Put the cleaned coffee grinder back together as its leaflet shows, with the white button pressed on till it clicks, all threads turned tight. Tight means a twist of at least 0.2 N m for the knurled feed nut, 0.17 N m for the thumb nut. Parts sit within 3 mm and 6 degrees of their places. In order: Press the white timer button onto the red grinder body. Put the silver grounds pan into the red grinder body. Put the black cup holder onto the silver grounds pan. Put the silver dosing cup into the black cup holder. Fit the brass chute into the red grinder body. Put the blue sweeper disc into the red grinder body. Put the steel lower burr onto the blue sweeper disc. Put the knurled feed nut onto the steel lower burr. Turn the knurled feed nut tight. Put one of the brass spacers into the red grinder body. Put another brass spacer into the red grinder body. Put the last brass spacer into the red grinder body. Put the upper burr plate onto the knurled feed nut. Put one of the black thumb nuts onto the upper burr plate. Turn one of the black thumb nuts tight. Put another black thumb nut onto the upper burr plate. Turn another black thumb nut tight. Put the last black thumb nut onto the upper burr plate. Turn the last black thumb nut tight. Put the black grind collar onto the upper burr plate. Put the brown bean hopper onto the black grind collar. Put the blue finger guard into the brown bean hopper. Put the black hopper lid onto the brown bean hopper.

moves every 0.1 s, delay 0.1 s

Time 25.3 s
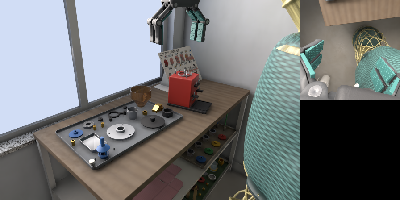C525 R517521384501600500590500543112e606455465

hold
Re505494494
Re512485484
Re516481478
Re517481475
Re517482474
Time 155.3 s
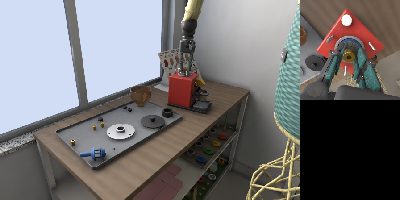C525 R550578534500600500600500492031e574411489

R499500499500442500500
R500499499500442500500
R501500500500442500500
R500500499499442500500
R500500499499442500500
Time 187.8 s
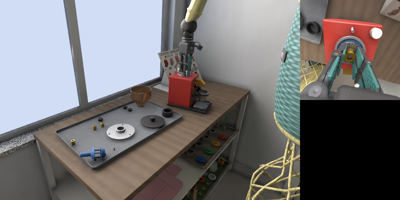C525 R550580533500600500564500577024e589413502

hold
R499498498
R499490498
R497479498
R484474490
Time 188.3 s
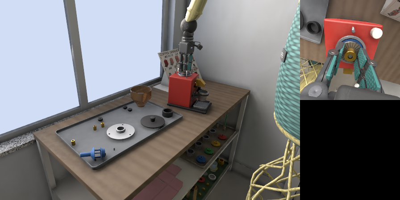C525 R550579533500600500564500577034e590412501

R468476479500499500497
R458486473500498500500
R455497472500498500500
R456508473500498500500
R458515474500497500500
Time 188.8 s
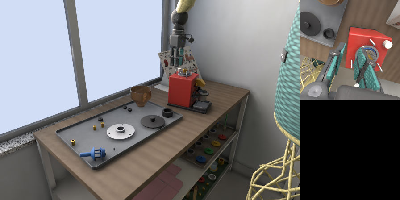C525 R533569522500600500562500579031e582407490

R459519474
R459521474500498500497
R459522474500498501500
R459523475500498501497
R460523475499498501500
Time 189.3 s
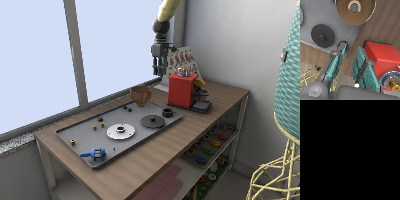C525 R510580508500600500558500581028e561416482

R460523475500498501500
R460523475500498501500
R459523474500498500500
R460522475500498500500
R460523475500498501497
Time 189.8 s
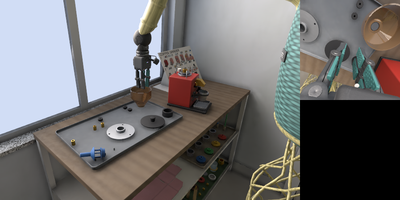C525 R487593494501600500555500583027e543431473

R460523475500498501500e476529486
R459523475500498501500e476530485
R459522476501498501500e477530483
R460522475501497501500e478532483
R460523475e479534482
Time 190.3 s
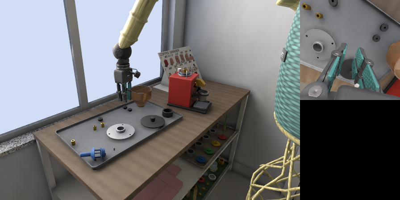C525 R467604481501600499552500585024e529447464

R460523475500498501500e480535481
R460523475500498501500
R461523476500498501500
R471522482
R483520490
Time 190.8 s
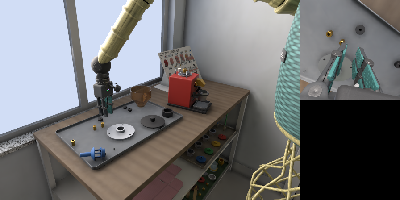C525 R443619466501600500549500587024e518468453

R493513497
hold
hold
R500499500
R500500500
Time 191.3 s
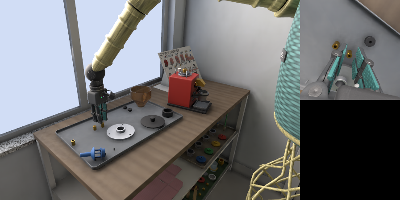C525 R438625463500600500548500588024e516475451

R501501500
R503502499
R505502498
R505502498
R503503498501500500500
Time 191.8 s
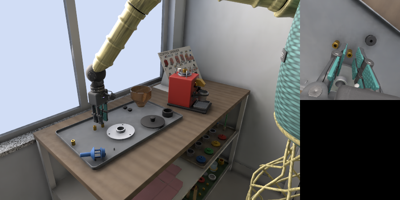C525 R439625463500600500548500588024e516475451

R502504499
R502504499
R501505500
R501505500
R500505500
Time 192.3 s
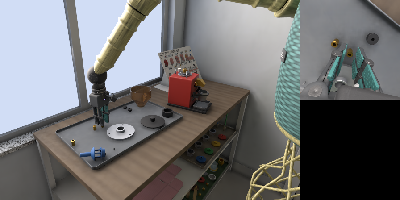C525 R440628462500600501548500588024e515476450

R500505499
R500505499
R500503500
hold
R500500500500500500476
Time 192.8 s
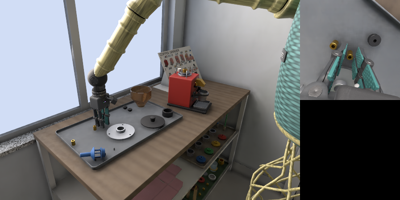C525 R440630462500600500548500588024e515478450

hold
hold
R500499500
hold
hold
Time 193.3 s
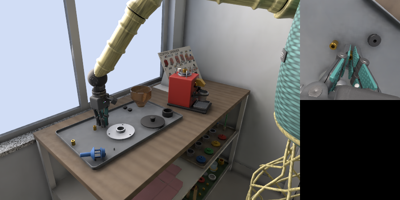C525 R440630462500600500548500588008e515478450

hold
R502490502
R507481505
R519475514
R532474523
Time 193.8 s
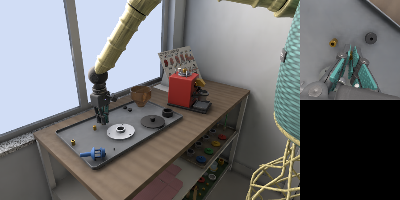C525 R442626463500600501548500588008e516474451

R536473529
R538473530
R538473530
R538472529
R538472530
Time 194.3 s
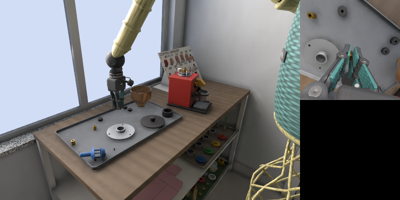C525 R460612478499600501548500587008e526453462

R538473531
R538474530
R538473530
R538473530
R539474530
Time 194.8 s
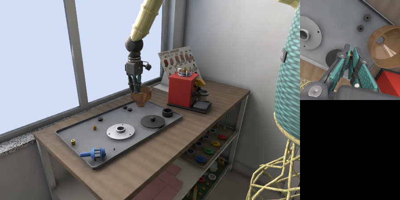C525 R481597495499600501548500588008e540435474

R539476531
R538476531500499499500
R538475531
R539475530
R539476530e540480521
